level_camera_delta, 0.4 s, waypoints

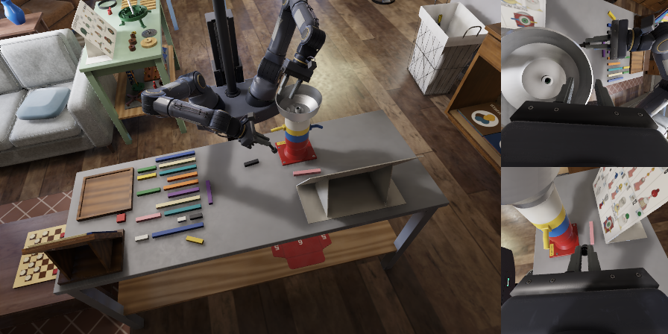R -11 921 853, 74 67 12, 12 4 -99, 11. L 77 784 978, -46 82 -35, -87 -49 -2, 40. Base. Camera 1151, -6 78 62, 100 8 0

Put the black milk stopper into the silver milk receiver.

R431416537512500444489 L455467495499511556500 B500500500
